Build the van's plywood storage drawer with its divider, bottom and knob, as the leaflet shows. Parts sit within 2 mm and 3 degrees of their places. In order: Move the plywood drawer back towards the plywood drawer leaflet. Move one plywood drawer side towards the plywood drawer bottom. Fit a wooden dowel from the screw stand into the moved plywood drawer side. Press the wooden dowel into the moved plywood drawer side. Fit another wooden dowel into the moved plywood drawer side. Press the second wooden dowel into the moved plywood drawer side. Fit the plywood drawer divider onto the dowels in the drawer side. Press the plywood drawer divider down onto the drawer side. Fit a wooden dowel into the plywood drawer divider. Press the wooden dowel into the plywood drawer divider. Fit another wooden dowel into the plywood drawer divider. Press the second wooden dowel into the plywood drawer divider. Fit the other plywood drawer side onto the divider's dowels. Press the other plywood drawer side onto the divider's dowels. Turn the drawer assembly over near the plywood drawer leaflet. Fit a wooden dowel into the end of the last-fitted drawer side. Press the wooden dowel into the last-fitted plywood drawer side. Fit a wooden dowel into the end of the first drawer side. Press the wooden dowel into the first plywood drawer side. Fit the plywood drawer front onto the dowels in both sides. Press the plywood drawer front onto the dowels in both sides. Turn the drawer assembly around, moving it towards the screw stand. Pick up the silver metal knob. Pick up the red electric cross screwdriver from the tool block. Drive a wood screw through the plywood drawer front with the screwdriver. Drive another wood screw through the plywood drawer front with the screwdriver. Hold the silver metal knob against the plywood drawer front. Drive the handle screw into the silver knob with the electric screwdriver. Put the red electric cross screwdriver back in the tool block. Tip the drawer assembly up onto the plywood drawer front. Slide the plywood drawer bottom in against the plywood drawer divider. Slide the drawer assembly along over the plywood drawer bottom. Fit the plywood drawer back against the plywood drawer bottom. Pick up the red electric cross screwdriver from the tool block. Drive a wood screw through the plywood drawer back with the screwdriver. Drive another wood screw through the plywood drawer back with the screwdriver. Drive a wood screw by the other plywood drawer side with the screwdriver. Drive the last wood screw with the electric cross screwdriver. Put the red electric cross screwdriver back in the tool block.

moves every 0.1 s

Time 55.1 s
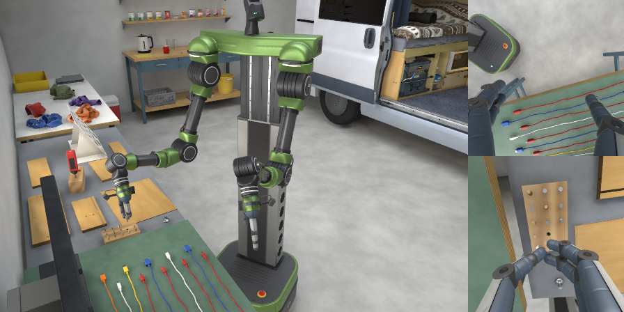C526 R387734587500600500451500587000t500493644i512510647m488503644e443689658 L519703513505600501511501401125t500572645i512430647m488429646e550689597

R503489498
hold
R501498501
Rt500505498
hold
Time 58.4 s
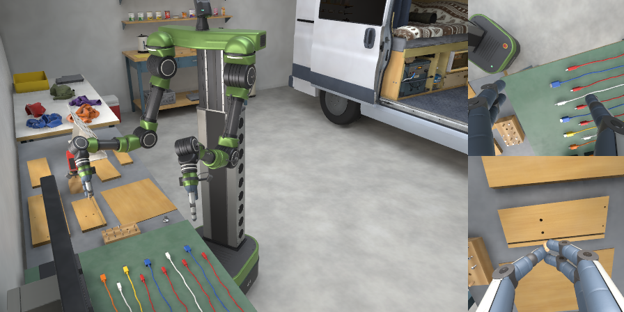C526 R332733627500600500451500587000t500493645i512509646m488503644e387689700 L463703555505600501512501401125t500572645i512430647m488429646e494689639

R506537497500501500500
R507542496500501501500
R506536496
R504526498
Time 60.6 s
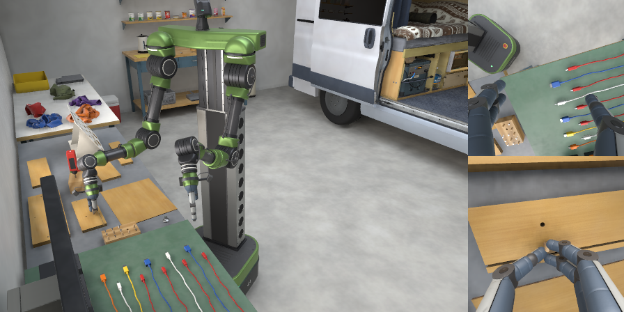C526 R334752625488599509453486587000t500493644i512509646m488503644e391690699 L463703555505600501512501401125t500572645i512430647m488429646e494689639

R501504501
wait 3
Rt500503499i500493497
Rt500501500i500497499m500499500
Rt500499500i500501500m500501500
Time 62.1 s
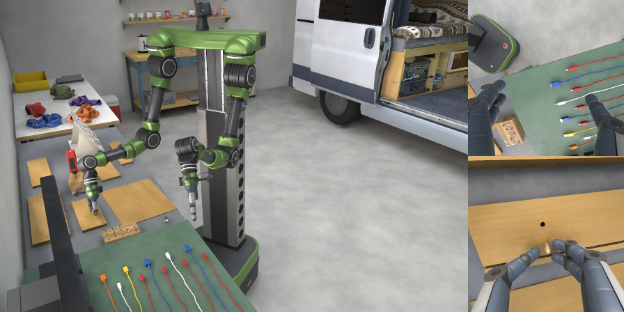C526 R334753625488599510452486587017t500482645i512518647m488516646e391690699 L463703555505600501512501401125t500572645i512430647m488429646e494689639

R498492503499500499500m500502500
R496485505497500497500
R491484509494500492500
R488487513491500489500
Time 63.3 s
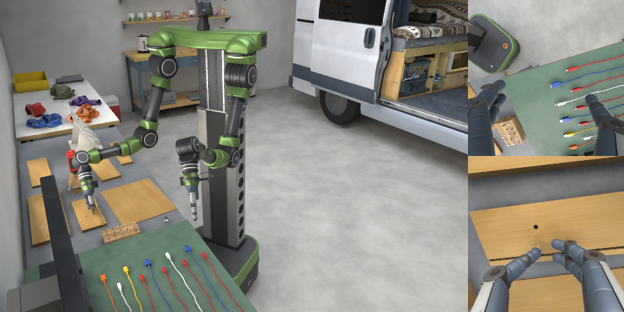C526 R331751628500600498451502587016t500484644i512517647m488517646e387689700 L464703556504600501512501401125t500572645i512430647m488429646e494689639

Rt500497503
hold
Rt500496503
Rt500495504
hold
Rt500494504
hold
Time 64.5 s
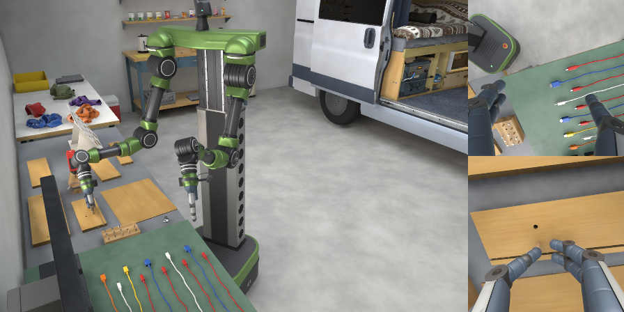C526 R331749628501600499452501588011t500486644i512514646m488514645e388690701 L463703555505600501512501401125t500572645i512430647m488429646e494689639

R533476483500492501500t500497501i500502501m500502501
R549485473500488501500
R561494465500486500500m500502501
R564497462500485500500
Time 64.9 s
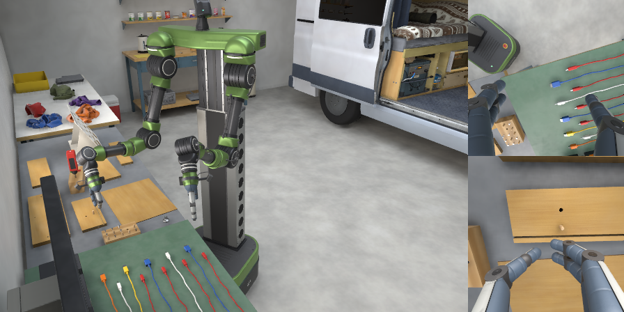C526 R345742620500600500441500581015t500484645i512515647m488516646e392691699 L464703556505600501512501401125t500572645i512430647m488429646e494689639

R565499461500484500500
R565498462500484500500
R566498462500484499500
R565498463500484499500
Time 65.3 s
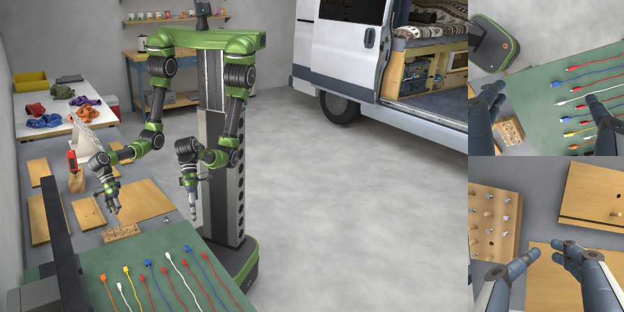C526 R368742606500600500427499568015t500483645i512516647m488516646e397690694 L463703555505600501512501401125t500572645i512430647m488429646e494689639

R561498465499485499500
R554498469499487500500
R541498477499490500500
R528498484500493500500
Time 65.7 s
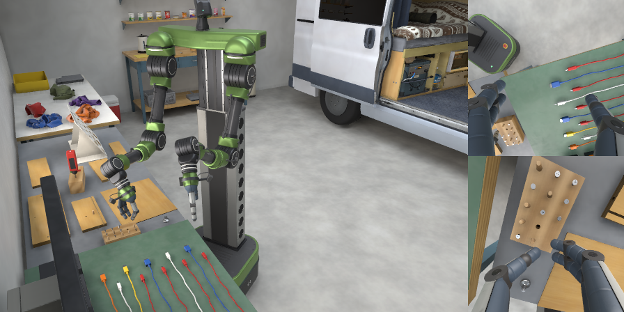C526 R388741595499600500416499555015t500483645i512516647m488516646e401688687 L464703555505600501512501401125t500572645i512430647m488429646e494689639

R516499492500496499500
R508499496
hold
hold
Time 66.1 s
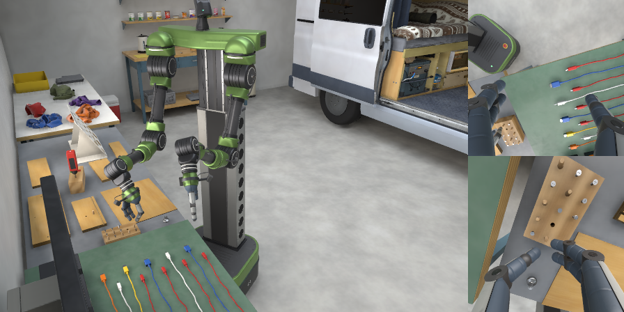C526 R392741592500600500414500552015t500483645i512516647m488516646e402687684 L464703555505600501512501401125t500572645i512430647m488429646e494689639

hold
hold
hold
R499500502
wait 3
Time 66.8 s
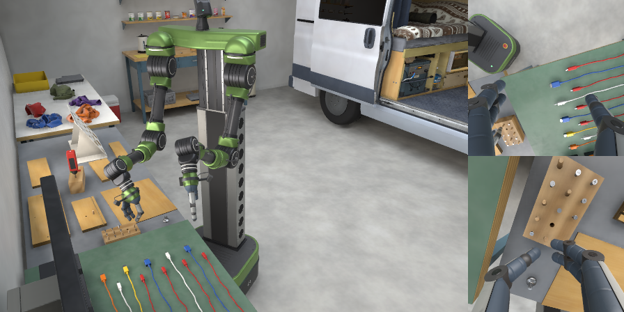C526 R392741593500600500415500552015t500483645i512516647m488516646e402687685 L464703555505600501512501401125t500572645i512430647m488429646e494689639

R500507501
R499514501500499500500
R499517501
R499515501
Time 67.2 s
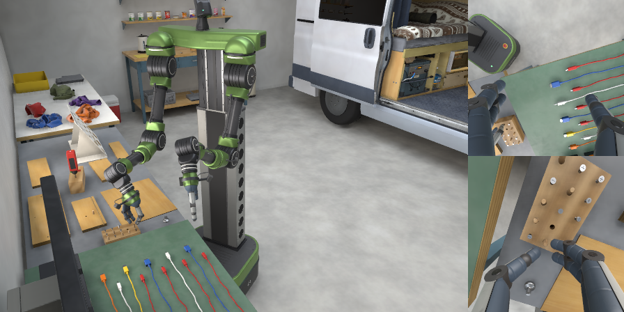C526 R391746593500600500414500551015t500483645i512516647m488516646e401687684 L464703555505600501512501401125t500572645i512430647m488429646e494689639

R500513501
R500511501
R501507501
hold
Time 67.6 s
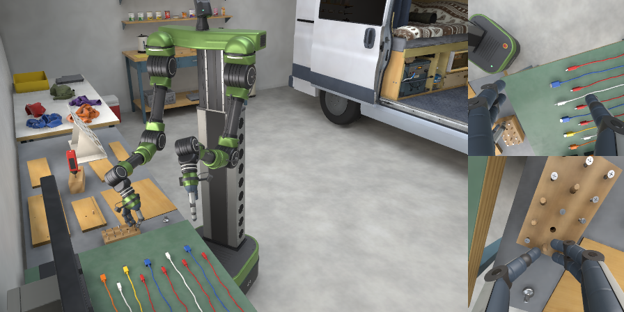C526 R391749593500600500414500551015t500483645i512516647m488516646e401687684 L464703555505600501512501401125t500572645i512430647m488429646e494689639

hold
hold
hold
hold
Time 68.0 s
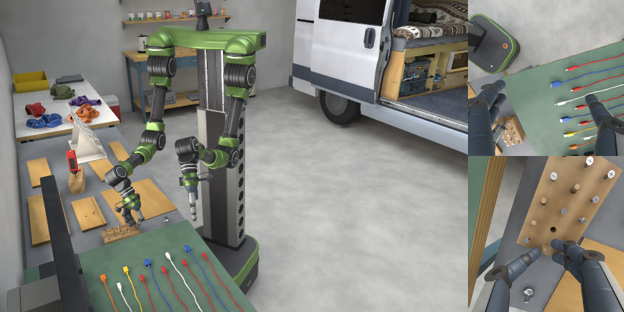C526 R391749593500600500414500551015t500483645i512516647m488516646e401687684 L464703555505600501512501401125t500572645i512430647m488429646e494689639

Rt500504500i500495500m500496500
hold
Rt500505500i500495500m500495500
Rt500505500i500495500m500495500
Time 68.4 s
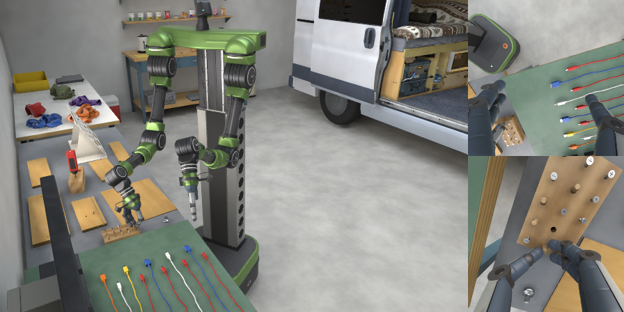C526 R391749593500600500414500551007t500488645i512512647m488512646e401687684 L464703555505600501512501401125t500572645i512430647m488429646e494689639

Ri500499500m500495500
Rt500505500m500495500
Rt500505500m500495500
Rt500501500i500498500m500499500
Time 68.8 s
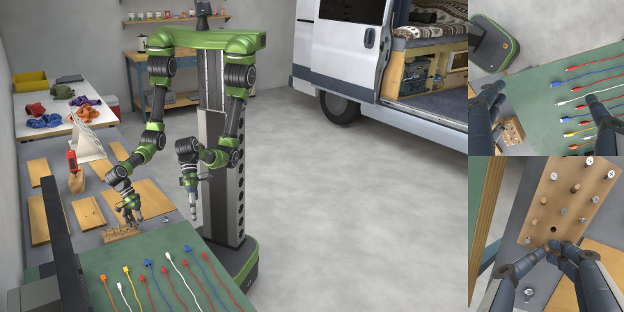C526 R391749593500600500414500551001t500492646i512512647m488507647e401687684 L464703555505600501512501401125t500572645i512430647m488429646e494689639

Rt500502498i500495498m500499499
Rt500505497i500492497m500497498
R500499501t500506497i500492497m500496498
R500493501t500506497m500496498
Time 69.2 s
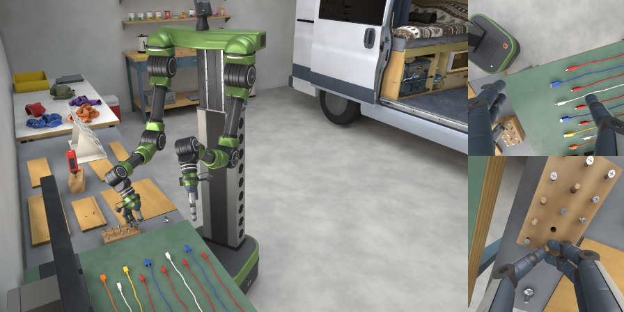C526 R391749593500600500414500551000t500493644i512510646m488504645e401687684 L463703555505600501512501401125t500572645i512430647m488429646e494689639

R500487501
R500482501
R497479502t500505498i500492497
R488475506500503500500
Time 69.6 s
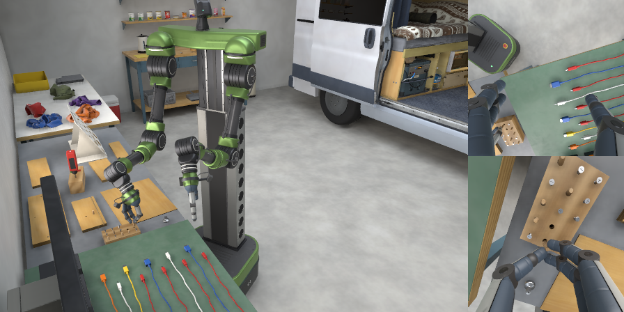C526 R391744593500600500414500551000t500494644i512510646m488503645e401687685 L464703555505600501512501401125t500572645i512430647m488429646e494689639

R474474512500506500500
R456479521500511500500
R440486528500514500500
R431494532500516500500
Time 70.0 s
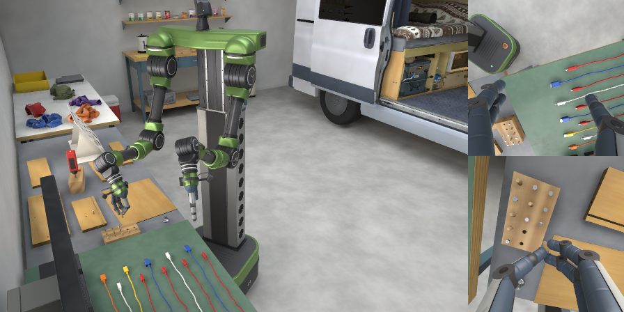C526 R375737600500600500422500562000t500493644i512510646m488503645e398688688 L464703555505600501512501401125t500572645i512430647m488429646e494689639

R428500533500517501500
R428505533500517501500
R429509532500517501500
R430513532500516500500
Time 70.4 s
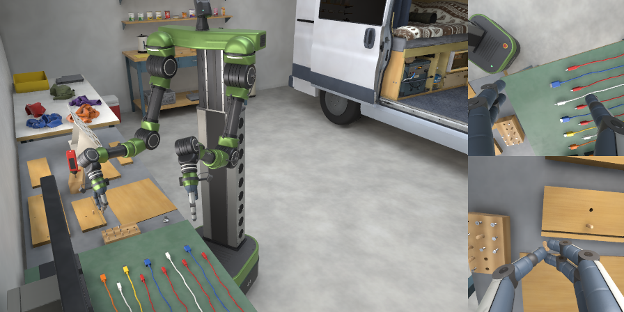C526 R349739611500600500436501577000t500493644i512510646m488503645e391688693 L463703555505600501512501401125t500572645i512430647m488429646e494689639

R433516531500515501500
R440519528500514501500
R452520522500512501500
R469518515
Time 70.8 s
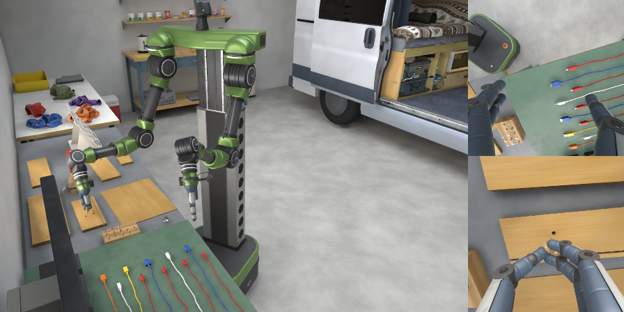C526 R329746620500600499450501587000t500493644i512510646m488503645e384687695 L463703555505600501512501401125t500572645i512430647m488429646e494689639

R485515508500504501500
R494509503
R499504501
hold
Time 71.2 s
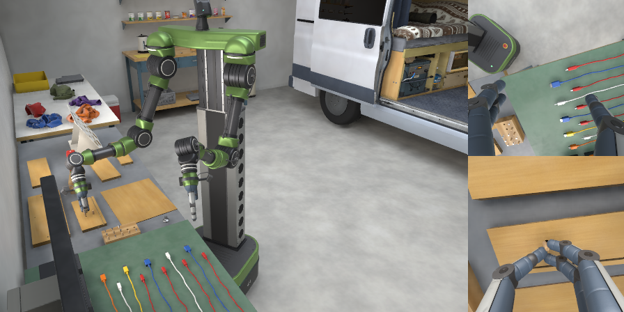C526 R326749621500600499452500588000t500493644i512510646m488503645e382686695 L463703555505600501512501401125t500572645i512430647m488429646e494689639

hold
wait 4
R502498500
hold
hold
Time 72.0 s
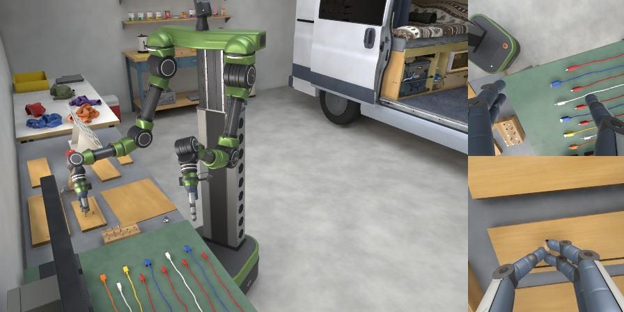C526 R326749621500600499452500588000t500493644i512510646m488503645e382686695 L463703555505600501512501401125t500572645i512430647m488429646e494689639

hold
R502501501505500504500
R503502500510500508500
R503503500511500509500
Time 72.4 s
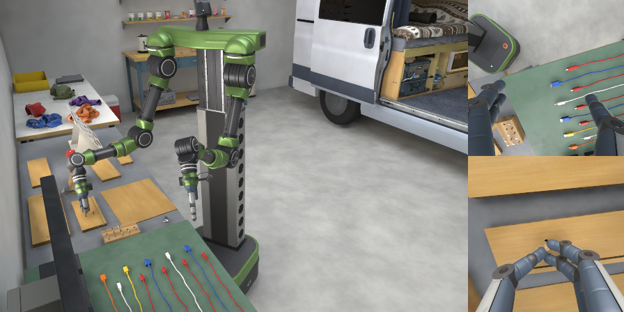C526 R327750621496600505452494587000t500493644i512510646m488503645e383686694 L463703555505600501512501401125t500572645i512430647m488429646e494689639

R503503499508500507500
R502504500504500504500
R501504500
hold
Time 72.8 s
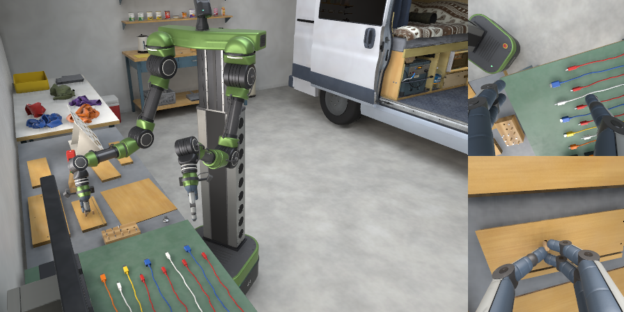C526 R327751621489599512452485587000t500493644i512510646m488503645e384686692 L463703555505600501512501401125t500572645i512430647m488429646e494689639

R500501501
hold
hold
hold
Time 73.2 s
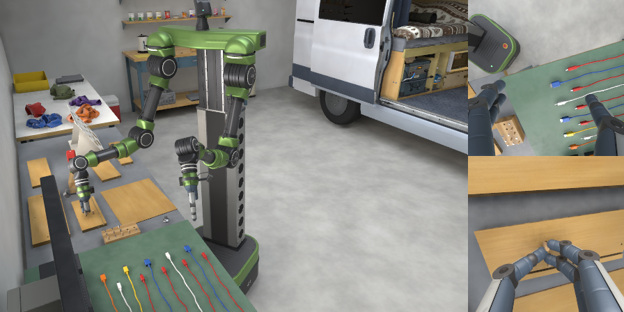C526 R327751621489599512452485587000t500493644i512510646m488503645e384686692 L463703555505600501512501401125t500572645i512430647m488429646e494689639

R501502501
R501504501
Rt500504499i500491496
Rt500505498i500496498
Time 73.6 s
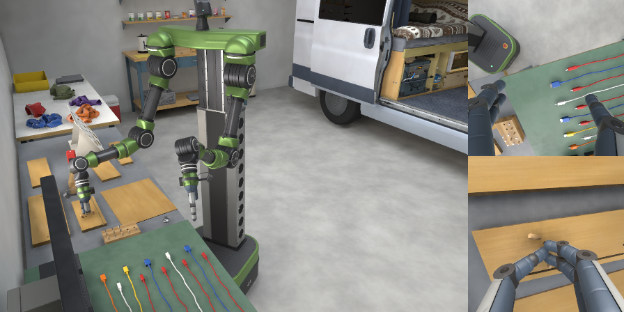C526 R327752621489599512452485587000t500495643i512506645m488504645e384686692 L463703555505600501512501401125t500572645i512430647m488429646e494689639

R500499501i500498500
hold
Rm500497499
hold
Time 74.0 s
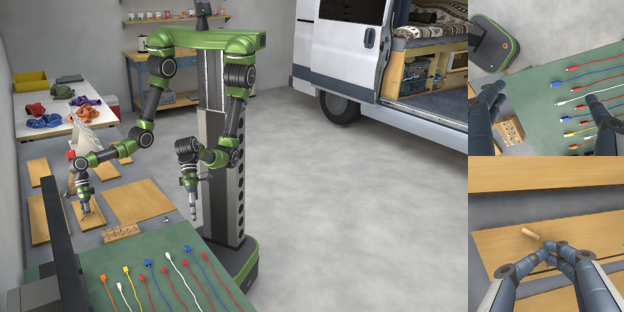C526 R327752621489599512452485587000t500496643i512505645m488504645e384686692 L463703555505600501512501401125t500572645i512430647m488429646e494689639

Rt500503498m500498499
Rt500498500i500503500m500503500
Rt500490501i500509501m500509501
Rt500487503i500511502m500512502
Rt500489502
Ri500505501m500506501
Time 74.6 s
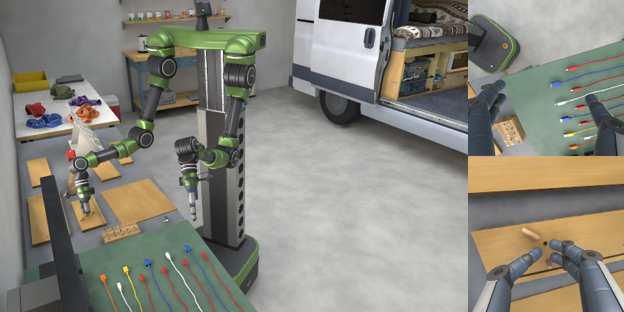C526 R327752621489599512452485587013t500484645i512514647m488514646e384686692 L463703555505600501512501401125t500572645i512430647m488429646e494689639

hold
hold
R500497501
R498490503498500498500
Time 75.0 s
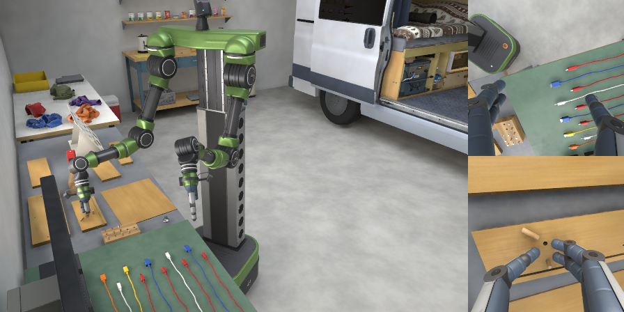C526 R327752621489599512452485587017t500482646i512517647m488517647e384686692 L463703555505600501512501401125t500572645i512430647m488429646e494689639

R495485507495500495500
R490486512491500492500
R489492514490500491500
R491500510493500493500
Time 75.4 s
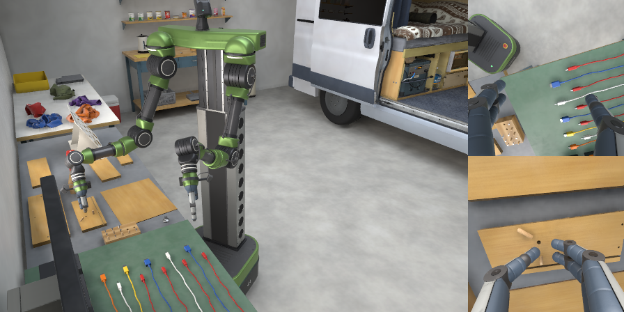C526 R324748625498600502452498587018t500482646i512517647m488517647e382686695 L463703555505600501512501401125t500572645i512430647m488429646e494689639

R496507505
R499510501
R501511500
R502510501
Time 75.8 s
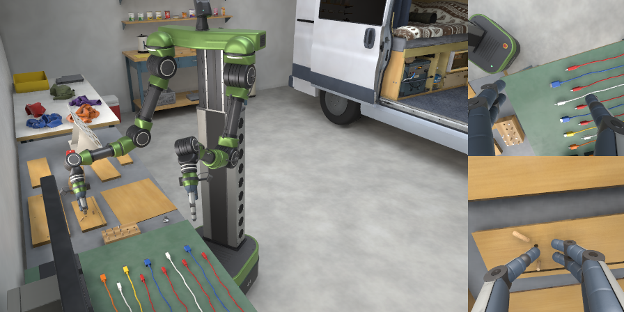C526 R323752625501600501451500587018t500482646i512517647m488517647e380686695 L463703555505600501512501401125t500572645i512430647m488429646e494689639

R501509501
R501506501
hold
hold
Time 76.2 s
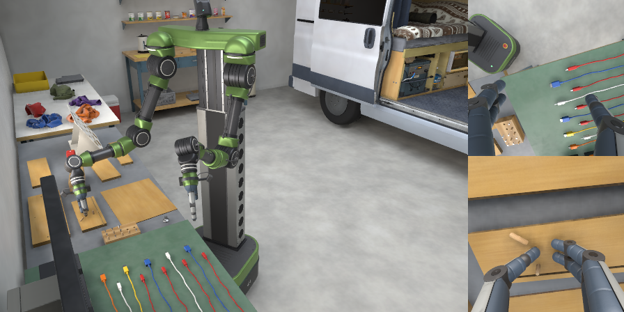C526 R323754625501600501452500587018t500482646i512517647m488517647e380685695 L463703555505600501512501401125t500572645i512430647m488429646e494689639

hold
hold
R501487501
R501475501
R501468501
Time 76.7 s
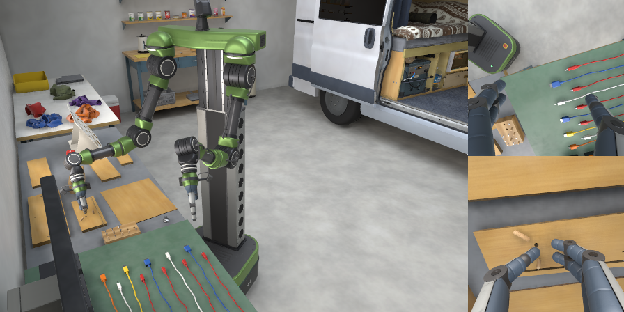C526 R323749625500600500452500587018t500482646i512517647m488517647e380686696 L463703555505600501512501401125t500572645i512430647m488429646e494689639

R501471501
R501480500
R500489500
hold
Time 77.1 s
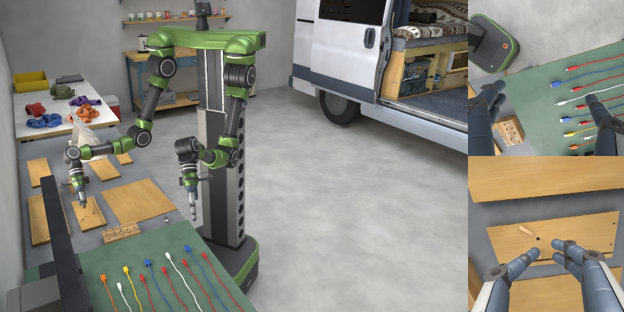C526 R323743625500600501452500587018t500482646i512517647m488517647e381686696 L463703555505600501512501401125t500572645i512430647m488429646e494689639

hold
hold
R501499501
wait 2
Rt500497501i500503501m500503501
Rt500483504i500517504m500516504
Rt500463504i500537504m500537504
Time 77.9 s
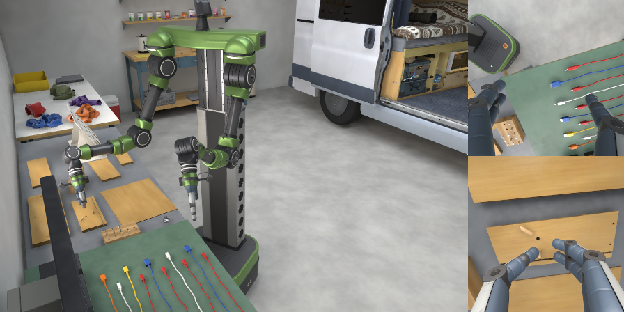C526 R323743625500600501452500587027t500477647i512521648m488521648e381686696 L463703555505600501512501401125t500572645i512430647m488429646e494689639

Rt500455501i500548500m500544501
Rt500459496i500541496m500542496
hold
hold
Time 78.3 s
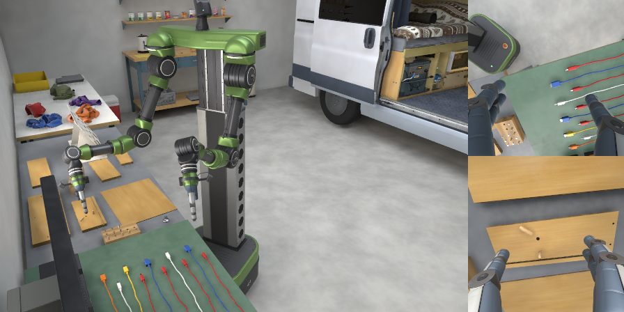C526 R323743625500600501452500587124t500428647i512570648m488570648e381686696 L463703555505600501512501401125t500572645i512430647m488429646e494689639

Ri500504498m500504498
hold
R501501498499497500500t500508499i500493499m500492499
R502505493499492500500t500512500i500488500m500488500
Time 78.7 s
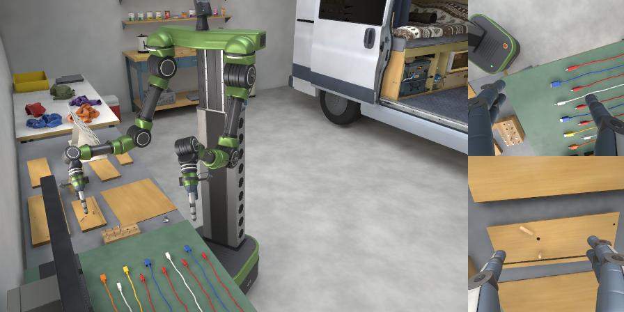C526 R323743625501600500450500587122t500429646i512569647m488569647e381686696 L463703555505600501512501401125t500572645i512430647m488429646e494689639

R503509487499485500500i500489500m500489500
R504513482500479501500t500511500i500489500m500489500
R504513481500479501500t500511500i500489500m500489500
R503511485500482500500t500511500i500489500m500489500
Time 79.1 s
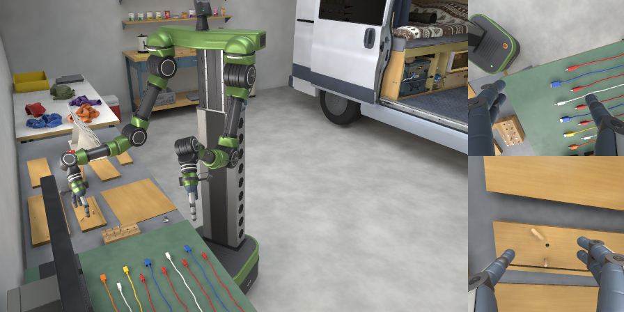C526 R324748619500600500431500573094t500444646i512554647m488554647e376682690 L463703555505600501512501401125t500572645i512430647m488429646e494689639

R502507490499488500500t500510500i500489500m500489500
R502503496499493500500t500511498i500489496m500489496
Rt500510494i500489492m500489492
Rt500512489i500487486m500487486
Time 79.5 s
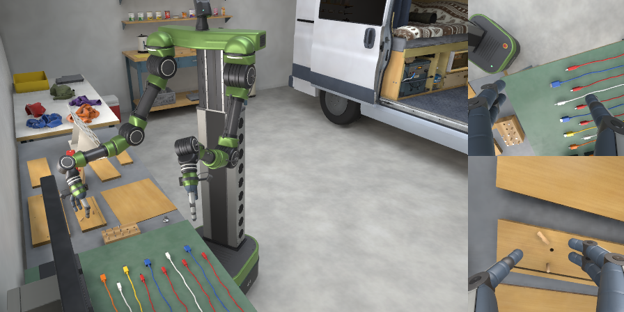C526 R324749617500600499425500567065t500457642i512540641m488540641e374680687 L463703555505600501512501401125t500572645i512430647m488429646e494689639

Rt500513485i500488487m500488487
Rt500512489i500489492m500489492
Rt500511494i500490497m500490497
Rt500510498i500489499m500489499
